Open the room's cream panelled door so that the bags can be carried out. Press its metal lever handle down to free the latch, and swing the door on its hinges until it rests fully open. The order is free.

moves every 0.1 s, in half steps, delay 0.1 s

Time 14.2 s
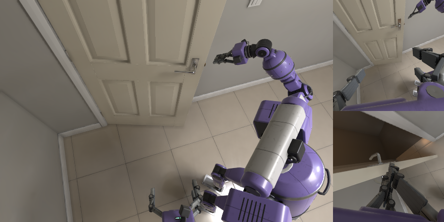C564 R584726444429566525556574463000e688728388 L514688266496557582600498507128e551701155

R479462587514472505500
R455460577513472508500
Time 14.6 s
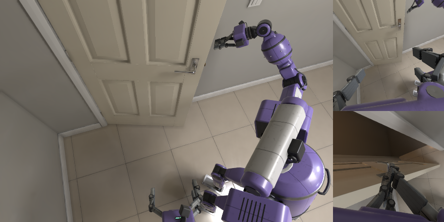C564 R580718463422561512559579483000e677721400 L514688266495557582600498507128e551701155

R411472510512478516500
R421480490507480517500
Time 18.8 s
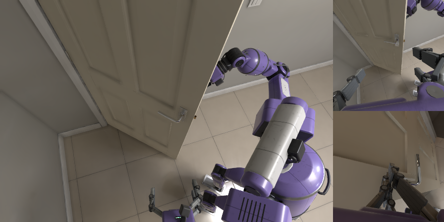C564 R536711376425555464537580547000e657717412 L514688266495558582600498507128e551701155

R446498408507490503500
R446498415507492503500
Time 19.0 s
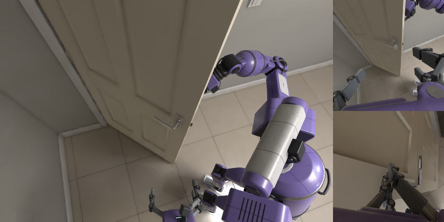C564 R530711366426556462534579551000e650711416 L514688266495558582600498507128e551701155

R448498424505492504500e414466520
R443496425505492504500e381526512
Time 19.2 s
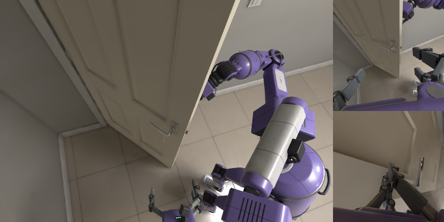C564 R525711357427557462532578554000e642702419 L514688266495558582600498507128e551701155

R438498421505492504500e358548502
R431498419505492504500e355540491
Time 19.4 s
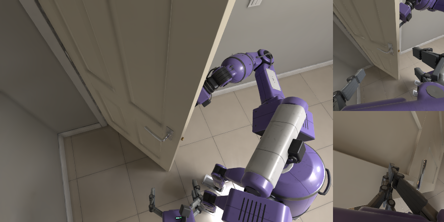C564 R519711348427556461530577556000e630704420 L514688266495558581600498507128e551700155

R427498417508494504500e354530479
R426498418508494504500e358524467
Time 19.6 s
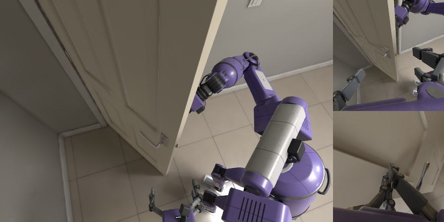C564 R511711339428557460527576559000e614709419 L514688266495558581600498507128e551701155

R427498422507494503500
R424498426505496504500
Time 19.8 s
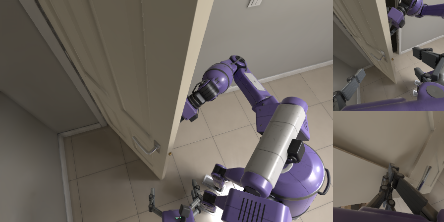C564 R503711330428557460525575562000e598711416 L514688266495558582600498507128e551701155

R421498429506498505500
R418498431506498505500
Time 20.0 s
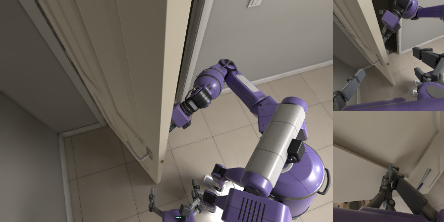C564 R495711322428557460523574564000e584712411 L514688266495558582600498507128e551701155

R415500433506496505500
R414500436506496505500
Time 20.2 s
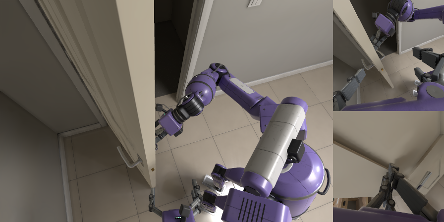C564 R486710314427557461521572566000e573713404 L514688266495558582600498507128e551701155

R414498439506498505500
R413498444506500505500
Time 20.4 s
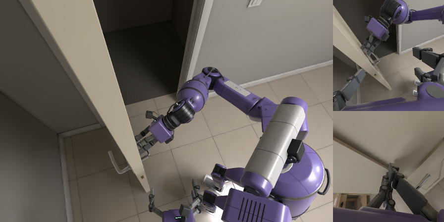C564 R476711307427556461519571568000e563712397 L514688266495558582600498507128e551701155

R414500449505500506500
R417500454505500506500
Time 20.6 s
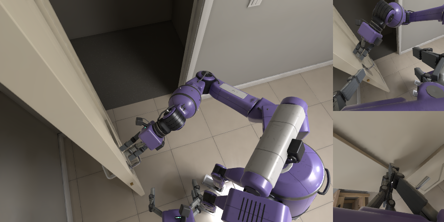C564 R467710300426556463517569570000e555710390 L514688266495558582600498507128e551701155

R421500459505500506500
R424498463505502506500
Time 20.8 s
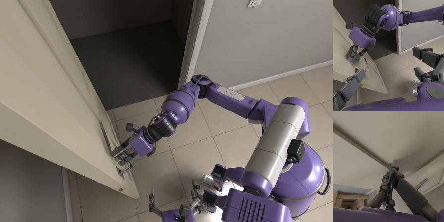C564 R458711295425555463516568571000e550709383 L514688266495558582600498507128e551701155

R426500470504502505500
R430500472504502505500
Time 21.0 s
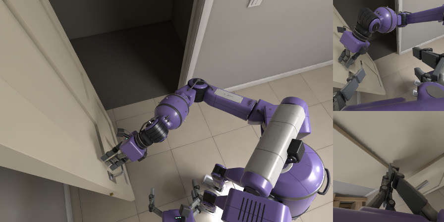C564 R450711291424555465515567573000e545708377 L514688266495558582600498507128e551701155

R434500476504502505500
R439500480504502505500
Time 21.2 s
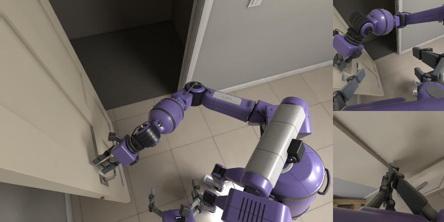C564 R442711287423554466514566574000e541706371 L514688266495558582600498507128e551701155

R443498482504502505500
R447498484
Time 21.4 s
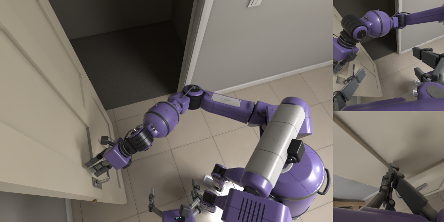C564 R435711285422554467513565575000e538704365 L514688266495558582600498507128e551701155

R452500488502500503500
R456500490501502504500
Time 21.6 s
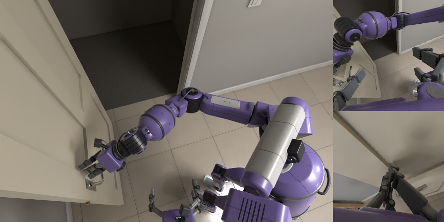C564 R430710283422553468513565575000e536702360 L514688266495558582600498507128e551701155

R461500494501502504500
R466500495
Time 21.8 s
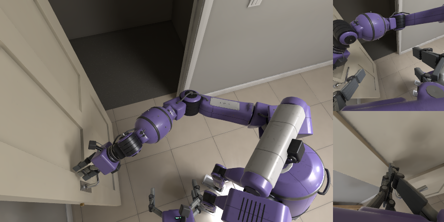C564 R425711281421552468512564576000e534701356 L514688266495558582600498507128e551701155

R470500497501502502500
R475500496502502503500
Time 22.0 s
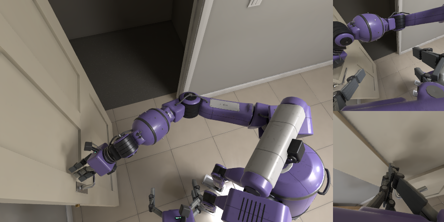C564 R422711280421552469512564576000e533700353 L514688266495558582600498507128e551701155

R479500495
R487500499
